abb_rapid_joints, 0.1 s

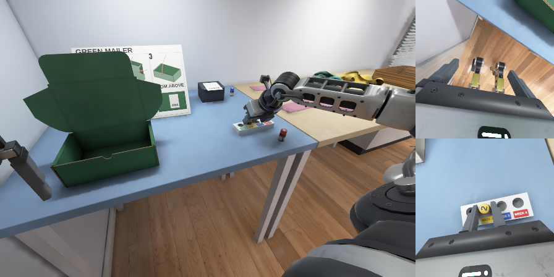R joints 43 91 -45 102 -109 55 33, 476 -513 41, 59 -15 -79, -25 -97 0, 28. L joints 156 13 -146 107 153 -61 42, 388 113 142, 0 0 -100, 0 -100 0, 110. Torso joints 300. Base. Head -36 35. Camera 111 -52 351, 66 -48 -57, -59 -81 0
T_ROB_R: MoveAbsJ [42.7,90.8,-44.7,102.2,-109.3,54.7,33.0], vmax, fine, tool0;
T_ROB_R: g_MoveTo 27.5;
T_ROB_L: MoveAbsJ [155.5,13.2,-146.3,107.1,152.7,-61.3,41.6], vmax, fine, tool0;
T_ROB_L: g_MoveTo 110.0;
Set_torso [300.4];
Set_base [0.0,0.0,0.0];
Set_head [-35.9,34.9];

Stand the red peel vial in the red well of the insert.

T_ROB_R: MoveAbsJ [44.1,91.3,-43.0,102.5,-107.7,57.5,31.9], vmax, fine, tool0;
T_ROB_R: g_MoveTo 35.6;
T_ROB_L: MoveAbsJ [155.6,13.3,-146.4,107.2,152.7,-61.2,41.6], vmax, fine, tool0;
